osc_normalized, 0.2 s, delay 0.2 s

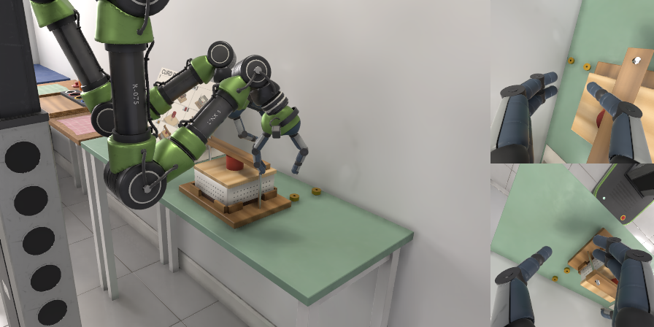R 399 -292 201, 0 0 -100, -68 73 0, 62, tips 0 -40 145, 12 39 146, -12 39 146. L 516 -108 220, 57 -38 -73, -82 -18 -55, 44, tips 0 31 146, 12 -30 147, -12 -30 146. Base. Camera -315 -993 631, 60 70 -39, 76 -65 1

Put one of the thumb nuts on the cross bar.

[0.000, 0.000, 0.000, 0.000, 0.000, 0.000, 0.02, 0.000, 0.000, 0.000, 0.000, 0.000, 0.000, 0.000, 0.000, 0.000, 0.100, -0.087, -0.099, 0.155, 0.359, 0.380, 0.30, 0.000, 0.000, 0.000, 0.000, 0.000, 0.000, 0.000, 0.000, 0.000, 0.000, 0.000, 0.000]
